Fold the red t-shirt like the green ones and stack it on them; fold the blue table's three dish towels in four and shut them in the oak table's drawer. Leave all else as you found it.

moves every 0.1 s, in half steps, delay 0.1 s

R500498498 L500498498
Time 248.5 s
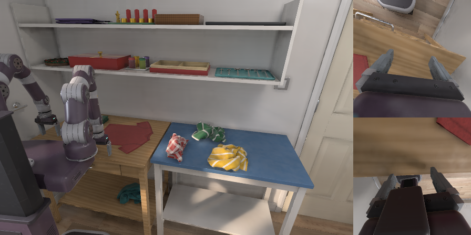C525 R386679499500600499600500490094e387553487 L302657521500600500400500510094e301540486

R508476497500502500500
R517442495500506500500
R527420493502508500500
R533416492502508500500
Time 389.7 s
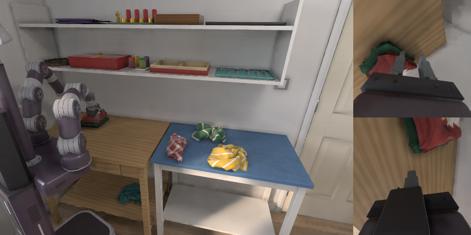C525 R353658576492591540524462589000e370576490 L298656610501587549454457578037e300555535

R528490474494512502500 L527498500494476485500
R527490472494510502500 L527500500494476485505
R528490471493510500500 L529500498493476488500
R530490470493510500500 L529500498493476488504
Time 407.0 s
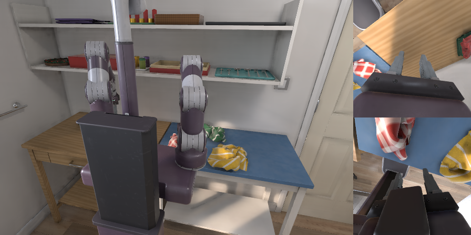C525 R514653488501600499596499529056e513536453 L404621524496598517440484579042e418524459

R470534497
hold
hold
R499498498
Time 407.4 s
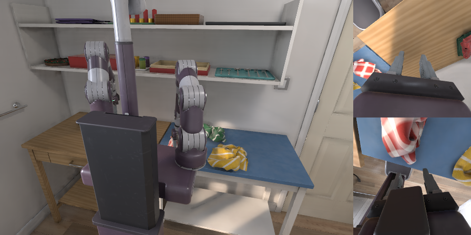C525 R506662487500600500597500525056e510541458 L404621524496598517440484579042e418524459

R499502498502500499497
R497522503502502499497
R496542508500504500497
R495550512500504500500
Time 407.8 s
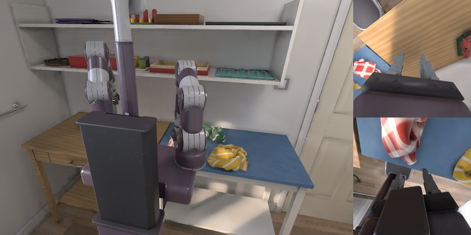C525 R506664487500600500597500525053e509543460 L404621523496598517440484579042e418524459

R495552510500504500500
R496552508500506500500
R496548508
R497528505503502501500
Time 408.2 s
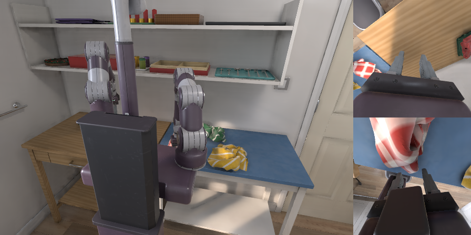C525 R504676490500600499598500521052e508552468 L404621524496598517440484579042e418524459

R500508500
hold
hold
R500508500
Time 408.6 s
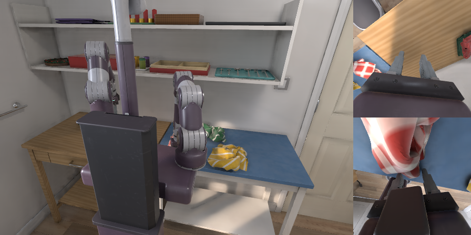C525 R504680491500600500598500520052e507555470 L404621524496598517440484579042e418524459

R500518500
R500522500
R501520497
R501512497
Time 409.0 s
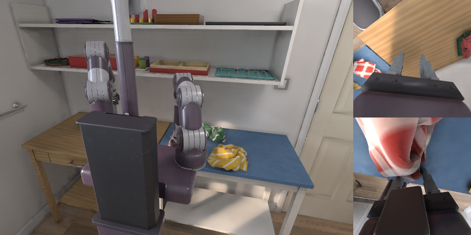C525 R504683491500600500598500520052e507558472 L404621524496598517440484579042e418524459

hold
hold
hold
R501504497500500500491
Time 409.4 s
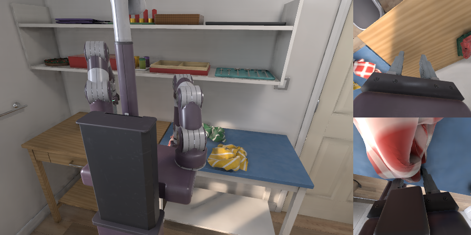C525 R504684491500600500598500520051e507559472 L404621523496598517440484579042e418524460

hold
R501504496
hold
R501504496500500500493
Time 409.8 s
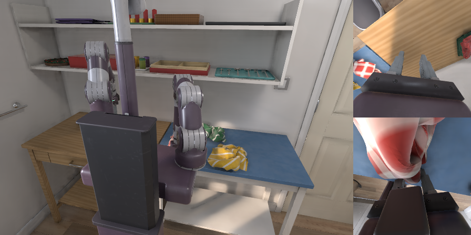C525 R504684491500600500598500520042e507559472 L404621524496598517440484579042e418524460

hold
hold
hold
R503504497500500500493
hold
